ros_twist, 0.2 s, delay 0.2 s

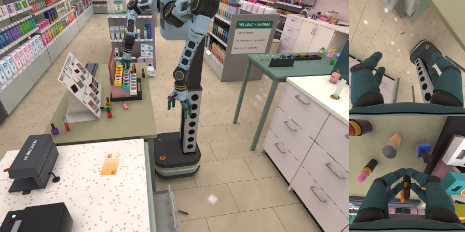R 391 -166 973, 26 3 -97, -13 99 0, 0, tips 18 -7 131, 19 6 130, -19 14 131, -19 -15 131. L 85 477 985, 0 0 -100, 64 -77 0, 100, tips 18 58 131, 19 -58 131, -19 -57 131, -19 58 131. Base. Camera 286 1383 1610, -15 -80 -58, -99 17 3

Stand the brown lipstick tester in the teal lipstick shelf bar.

right_twist: {linear: {x: -0.085, y: 0.100, z: 0.181}, angular: {x: 0.00, y: 0.00, z: 0.00}}
right_gripper: {position: 0.000}
right_thumb: {thumb_x: 0.000, thumb_y: 0.000, thumb_z: 0.000}
right_index: {index_x: 0.000, index_y: 0.000, index_z: 0.000}
right_middle: {middle_x: 0.000, middle_y: 0.000, middle_z: 0.000}
right_ring: {ring_x: 0.000, ring_y: 0.000, ring_z: 0.000}
left_twist: {linear: {x: 0.000, y: -0.002, z: 0.001}, angular: {x: 0.00, y: 0.00, z: 0.00}}
left_gripper: {position: 0.100}
left_thumb: {thumb_x: 0.000, thumb_y: 0.000, thumb_z: 0.000}
left_index: {index_x: 0.000, index_y: 0.000, index_z: 0.000}
left_middle: {middle_x: 0.000, middle_y: 0.000, middle_z: 0.000}
left_ring: {ring_x: 0.000, ring_y: 0.000, ring_z: 0.000}
cmd_vel: {linear: {x: 0.000, y: 0.000}, angular: {z: 0.00}}
